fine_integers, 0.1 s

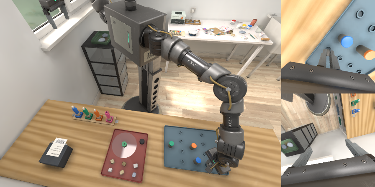R 391 -228 1351, 1 -9 -100, 79 61 -5, 110. L 146 806 839, 0 0 -100, -35 -94 0, 11. Base. Camera 522 675 1646, -39 -50 -78, -78 63 -2
39091,-22773,135127,13701,27754,-1208,11000,14612,80583,83928,30892,-5624,14,1118,0,0,0

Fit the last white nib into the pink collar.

39016,-22827,135137,13701,27750,-1196,11000,14636,80393,87805,30878,-5625,40,735,9,2,4
